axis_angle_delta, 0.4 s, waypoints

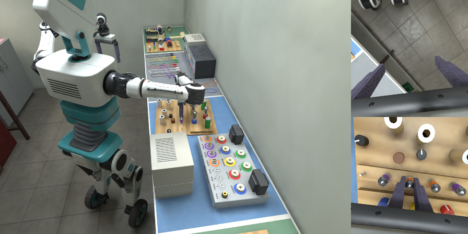R 369 -388 46, 0 0 -100, 92 40 0, 19. L 479 177 283, 0 0 -100, 0 100 0, 128. Base. Camera -626 -763 916, 71 29 -64, 38 -93 -1

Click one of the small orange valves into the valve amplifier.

right position: -0.1 0.0 2.2; gripper: 0.0
base: 0.0 0.0 0.0
